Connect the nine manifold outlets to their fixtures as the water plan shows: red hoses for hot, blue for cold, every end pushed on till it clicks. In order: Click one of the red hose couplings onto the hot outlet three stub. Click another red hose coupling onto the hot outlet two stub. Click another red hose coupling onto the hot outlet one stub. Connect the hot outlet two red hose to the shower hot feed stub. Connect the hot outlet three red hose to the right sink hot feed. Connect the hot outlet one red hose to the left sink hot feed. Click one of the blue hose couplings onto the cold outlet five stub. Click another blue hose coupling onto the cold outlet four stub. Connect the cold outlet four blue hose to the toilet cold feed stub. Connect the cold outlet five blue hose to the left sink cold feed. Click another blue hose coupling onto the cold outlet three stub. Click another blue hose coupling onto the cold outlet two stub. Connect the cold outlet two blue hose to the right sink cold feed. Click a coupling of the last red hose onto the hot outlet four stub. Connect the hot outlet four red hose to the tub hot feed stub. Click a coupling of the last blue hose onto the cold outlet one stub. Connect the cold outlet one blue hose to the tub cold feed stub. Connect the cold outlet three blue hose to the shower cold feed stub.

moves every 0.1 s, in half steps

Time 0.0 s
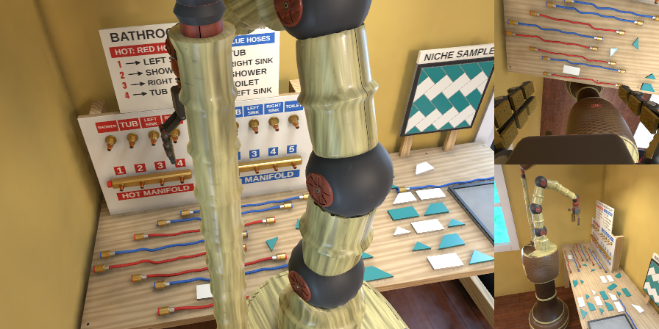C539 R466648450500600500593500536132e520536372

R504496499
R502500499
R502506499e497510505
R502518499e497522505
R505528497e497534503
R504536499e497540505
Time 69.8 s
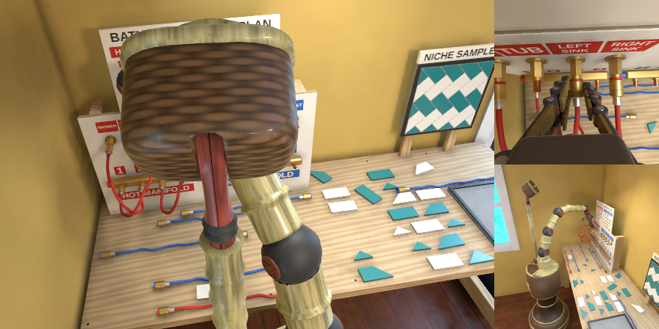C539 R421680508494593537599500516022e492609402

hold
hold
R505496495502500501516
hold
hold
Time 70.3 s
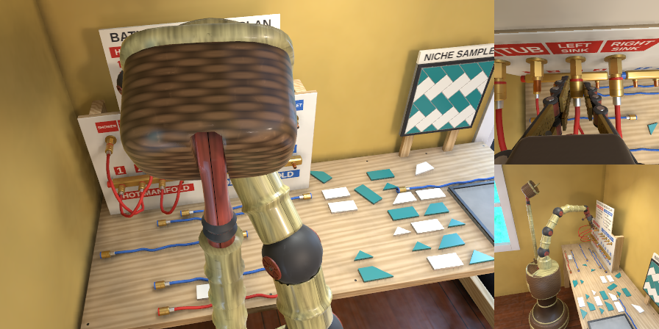C539 R421680508494592538599500516022e493609401

hold
hold
hold
R502498501
R503484495
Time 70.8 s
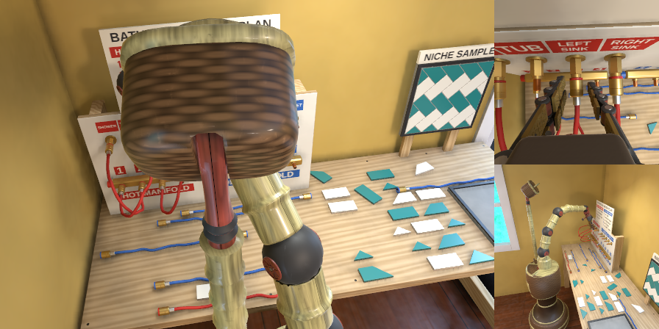C539 R421680508494592538599500516038e493609401

R506464485
R526448472501510502500
R557450457500528506500
R590464447500542508500
R614480443499550510500
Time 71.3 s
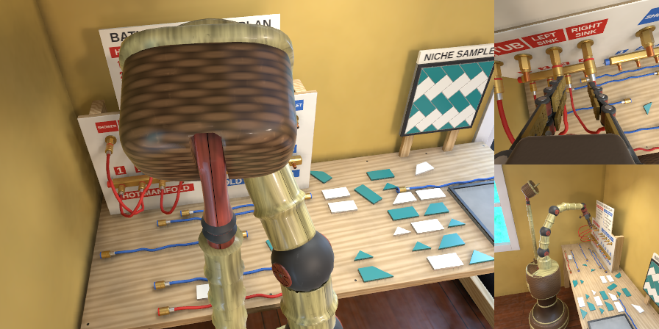C539 R433671499498592540600504496038e501603392

R624506445499556510500
R625530450499562512500
R612560457499564510500
R596584465501566511500
R578606471504562509500
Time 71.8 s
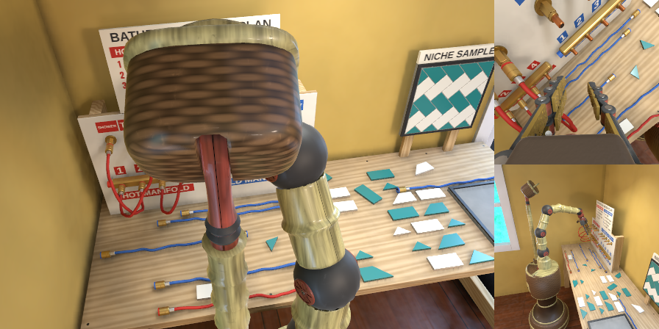C539 R460684487509592539582515445038e514598378

R562620475504558507500
R550626476504554507500
R541628476505548505500
R538628475507544506500
R538626475507542506500
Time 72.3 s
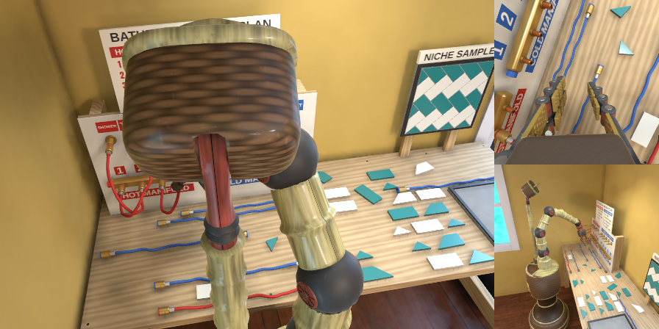C539 R471717482521590537550522417038e512602382

R540626475507540506500
R543626478505538503500
R541614484505534503500
R537594493505530503500
R529566501503522503500
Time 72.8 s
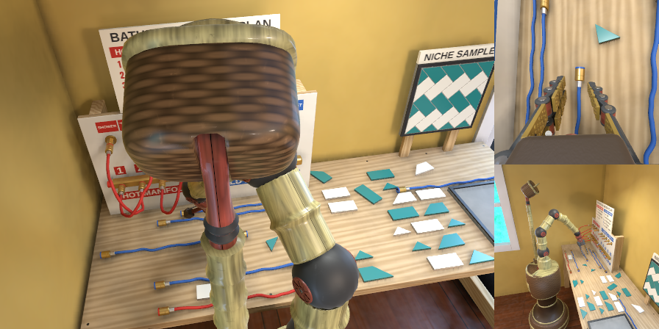C539 R481746478530590533522527406038e505610392

R517540505503514503500
R509518504502508501500
hold
hold
hold
hold
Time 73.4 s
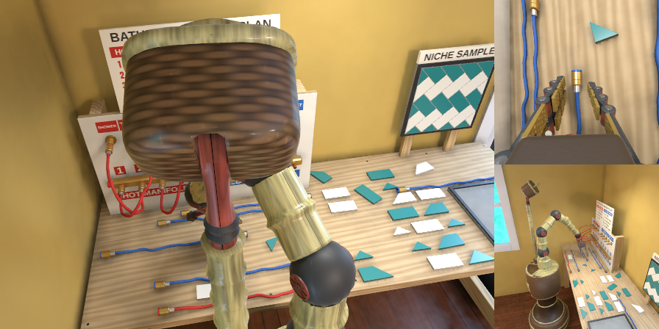C539 R482750479531589532517528406038e503613396

R505504503494490498505
R509512506489482495500
R512518509487480495500
R510518509487480495500
R510516509489480495500
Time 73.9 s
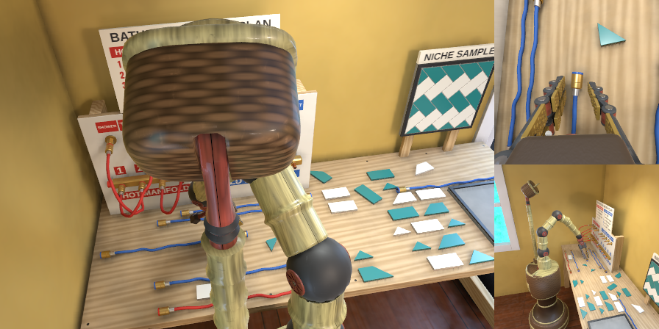C539 R484753481530591529529520406039e502614400

R510514509489484495500
R511516507493490496500
R509516506497494497500
R510516503498496499500
R508512502500498500500
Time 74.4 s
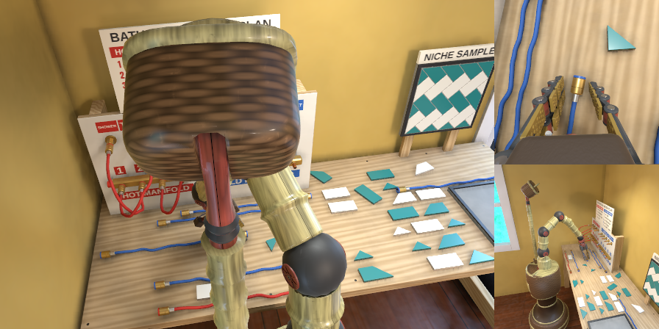C539 R486758483531592526540512409043e501617405

R506508502
R504504501500500500460
R504500501500500500460
R504500501500500500460
hold
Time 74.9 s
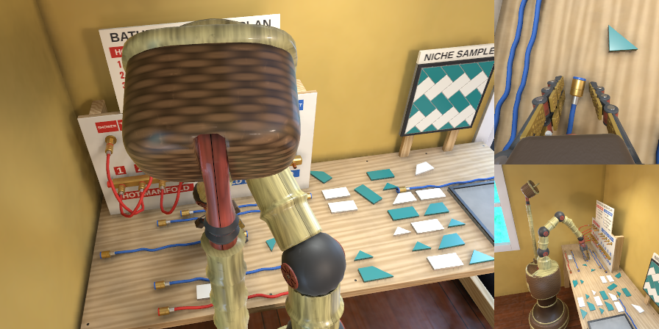C539 R486759483531592526540512409043e501618406

hold
R502498501502500501462
R502498499
R503498497
hold
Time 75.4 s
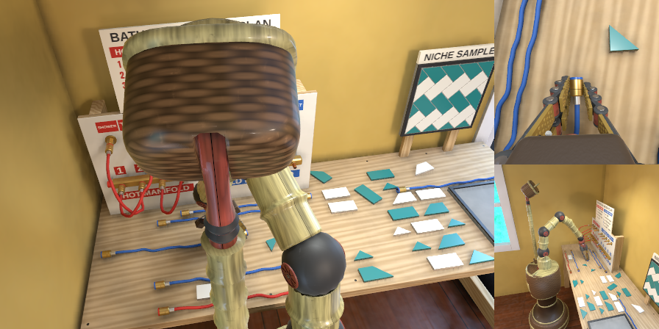C539 R486760484531591526540513409022e501618406

hold
hold
hold
R509480498500490500500
R517462498498478499500
R542444507498466499500
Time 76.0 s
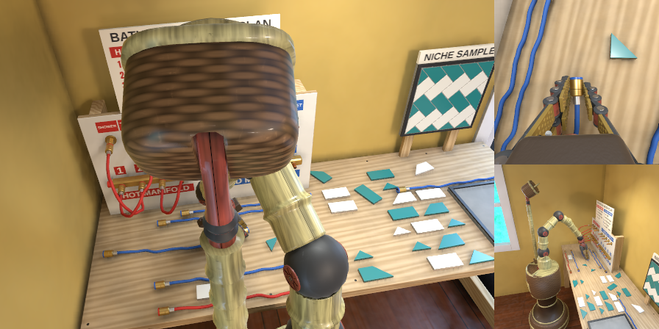C539 R488755484528592529549512413022e503615403

R566436517496456499500
R583432530495448497500
R588430542495444495500
R584434544495444495500
R577438547497446495500
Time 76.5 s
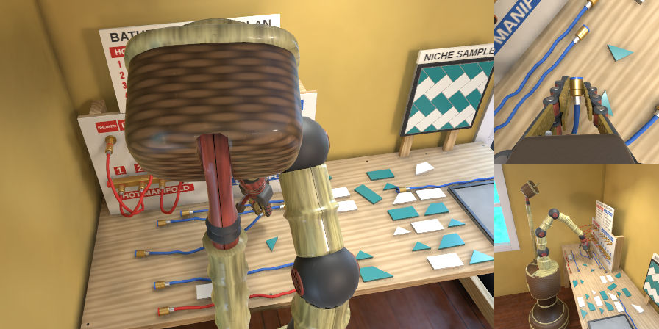C539 R506741491516592535580508440022e518605394

R573442546498448493500
R571448545498450493500
R568450547500450494500
R570454549500450494500
R574458550500450494500
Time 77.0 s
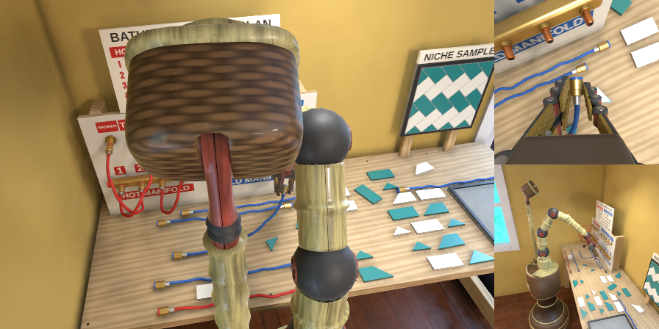C539 R526727505503593537599503485022e527601393

R572466550502452494500
R564474550502456494500
R547482543502464494500
R525490531501476496500
R508496518502486499500
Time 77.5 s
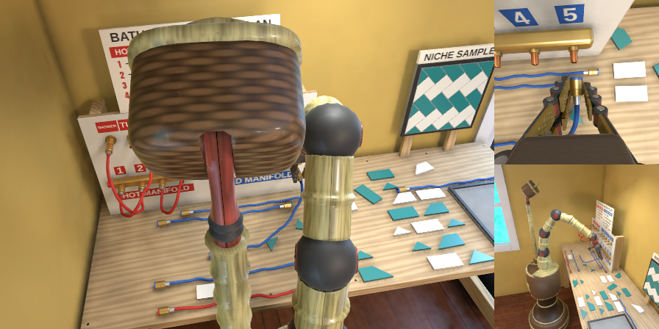C539 R538723516494593537599501515022e533604400

hold
hold
R499494496
hold
hold
hold
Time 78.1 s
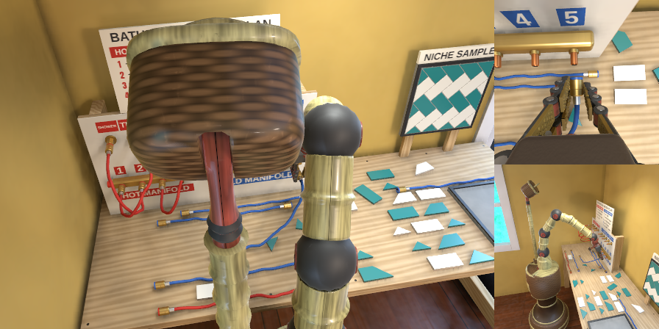C539 R538723516493592538599501517022e533604401

R497496497
R495496497
hold
hold
hold
R498494506498498499500
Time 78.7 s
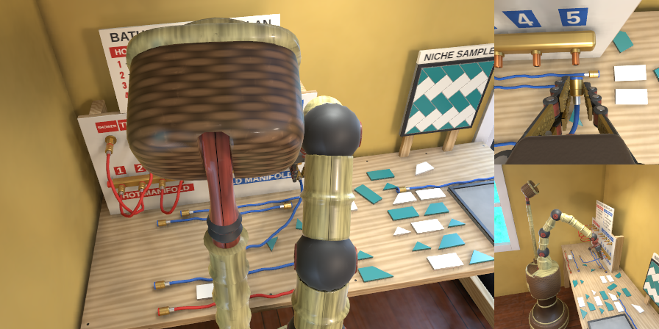C539 R537723516493592538599500517022e533604401

R496492515
R494492523
R495496519
R497494518
R497496512
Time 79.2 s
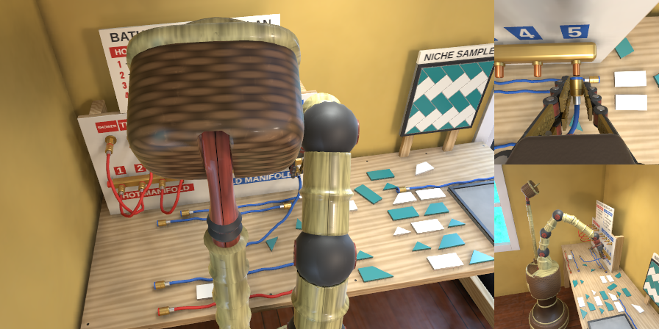C539 R536722521493593537598500518022e533605405

R498496508
R498496506
hold
hold
hold
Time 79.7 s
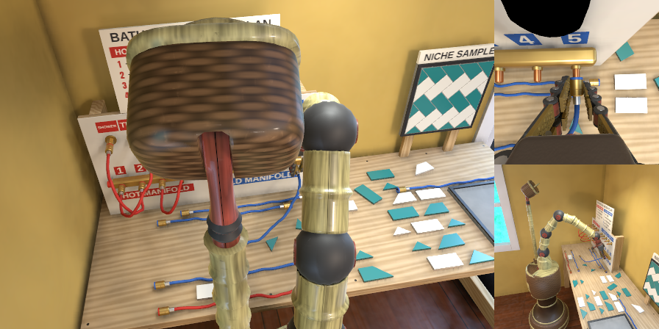C539 R536722523493593537598501518022e533606407

R500494500
R498494506
R497496510
R496496514
R496496514
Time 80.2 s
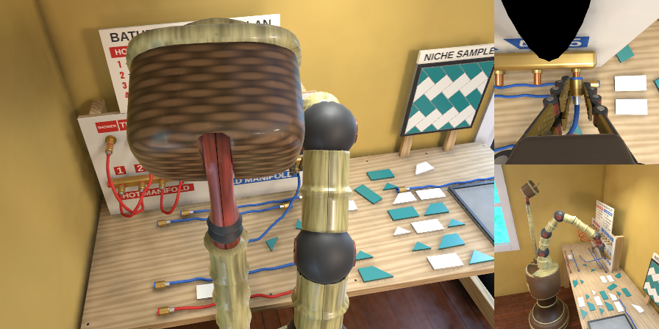C539 R536722525493593536598501518022e533607408

R496496514
R496496514
R495496517
R494496521
R496496524
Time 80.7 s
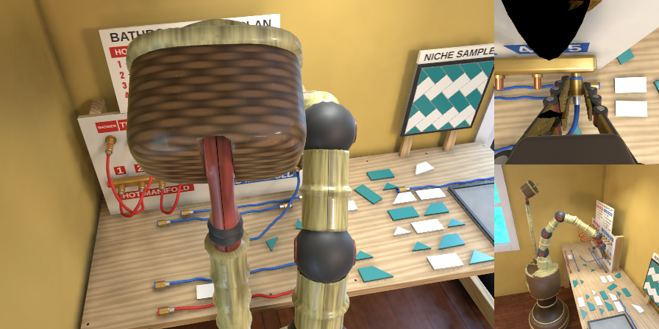C539 R536722526493593535598501517022e533608411

R496496522
R501496498502500501500
R500496494504498501500
hold
hold
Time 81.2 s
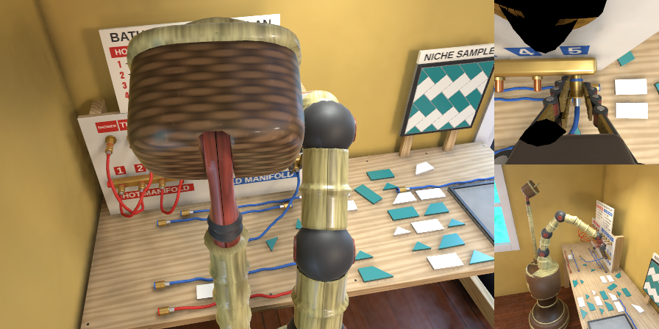C539 R535722527493593536598501518022e533608410

hold
hold
R499494496502500499516
hold
hold
hold
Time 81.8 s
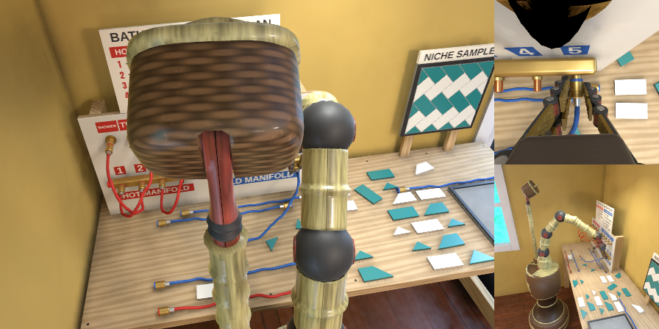C539 R535722527493593537598500518022e533607409

hold
hold
hold
hold
R499492496
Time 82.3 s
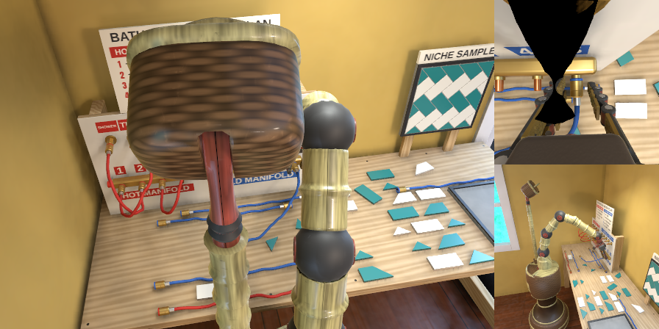C539 R535722527493593537598500518038e533607409

R501474488
R495458478502496501500
R467458460507482504500
R431476447511468507500
R400500441514460508500
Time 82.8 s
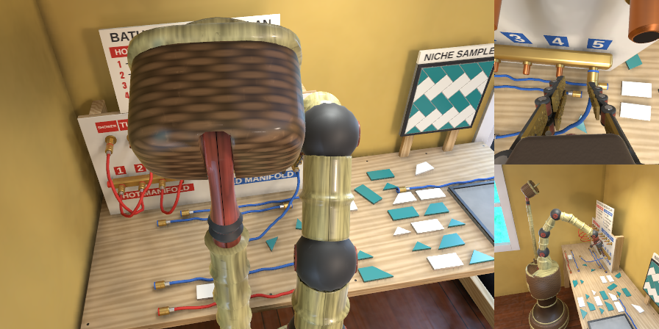C539 R527715519485590540595502532038e532603400

R381518442514456510500
R375532449514456510500
R373534455513456512500
R374538459511458513500
R374540461509460515500
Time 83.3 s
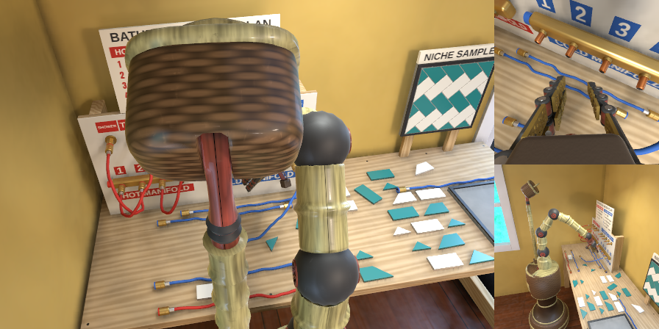C539 R495724507462583541577503564038e527604395

R373540465509462515500
R372540469509462515500
R371540471507464514500
R373542471505468514500
R373542473505470514500
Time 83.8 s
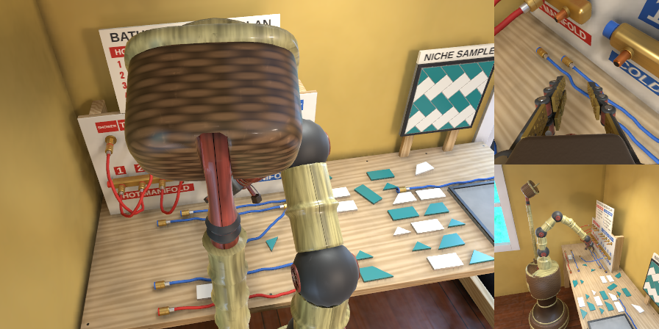C539 R462735500443576531554506584038e520612401

R374544476505472514500
R374546478503474513500e449550555
R379548479501478511500e446550556
R398548486502482509500e449548553
R423542494502488507500
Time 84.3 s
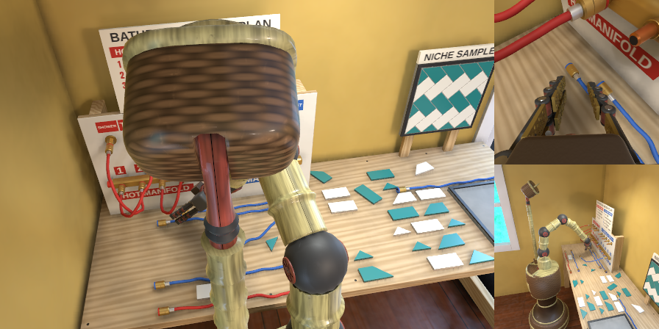C539 R433748496432571521536507593038e508623413

R452528500502492507500
R473516501501496504500
R490506499
R498500499
hold
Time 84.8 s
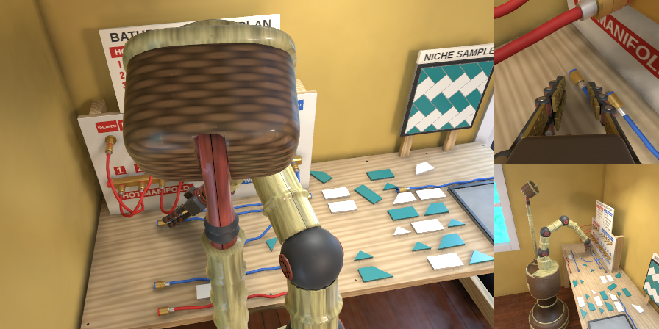C539 R428751497430569519533508594038e504627417

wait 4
R506496500
hold
hold
hold
R491504502500502500507
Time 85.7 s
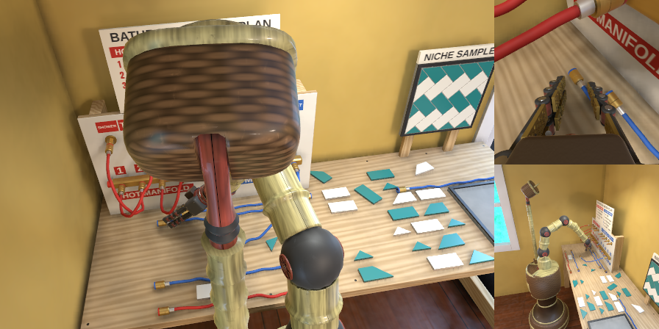C539 R428751497430569519533508594038e504627417

R483510504
R476516504498502501500
R478514505498502501500
R480514505
R483514504500502500500
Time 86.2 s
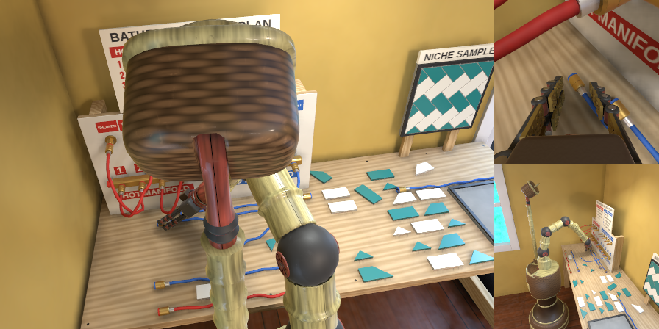C539 R423755498430569519535509593045e501631419

R484512504
R489508503
R496506501
R498502499502500501460
R500498500502500501460
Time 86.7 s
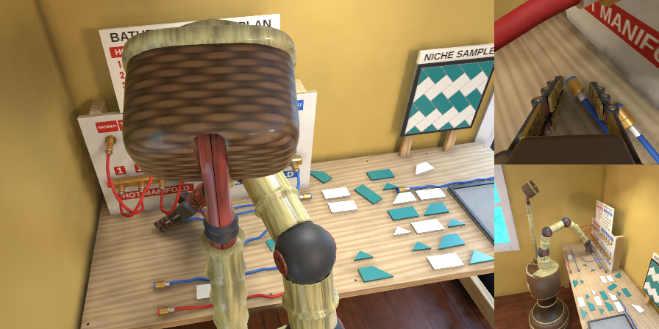C539 R420759499431569520535509593045e499633421

R500498500500500500460
hold
hold
hold
R502498501502500501460
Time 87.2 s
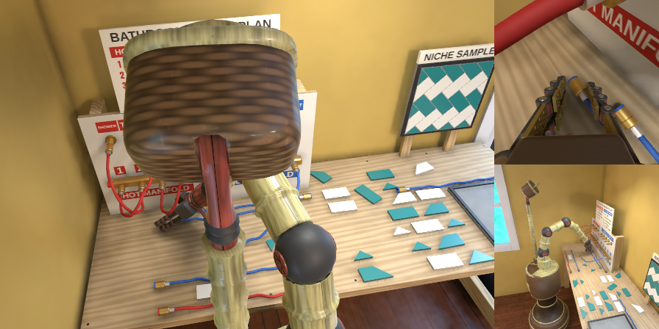C539 R419758499431570519535509593036e498633421

R503498505502502501500
R501498502
hold
hold
hold
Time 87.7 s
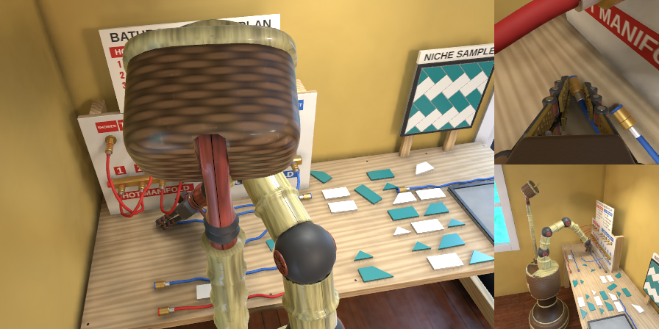C539 R419758499431569520536509593023e498634421

R503484497
R507468496
R521458491
R537464485
R551482480
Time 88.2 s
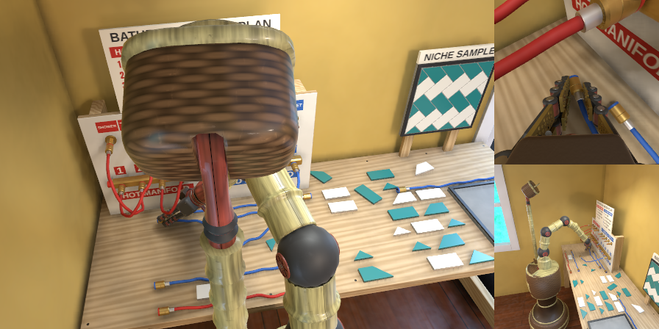C539 R422753498431569520536509593022e501629417

R555502479
R546520483
R534530488
R517528492
R507520496
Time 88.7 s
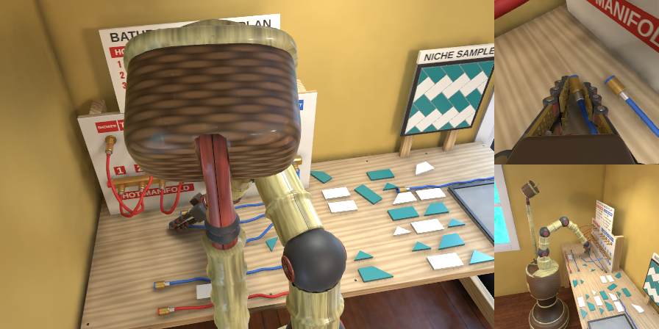C539 R432757494431569520536509593022e505630417

R502508499
hold
hold
R504502499500500500514
hold
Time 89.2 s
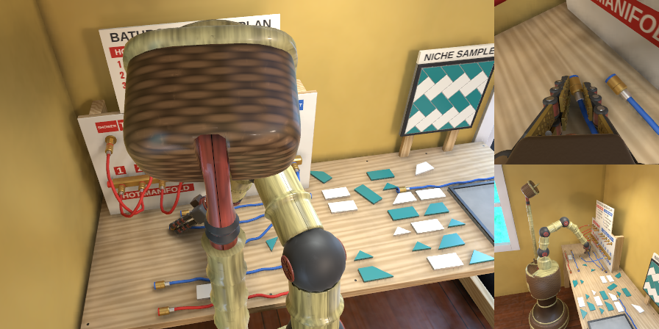C539 R432758494430569520536509593022e505631417

hold
hold
hold
hold
R512492493
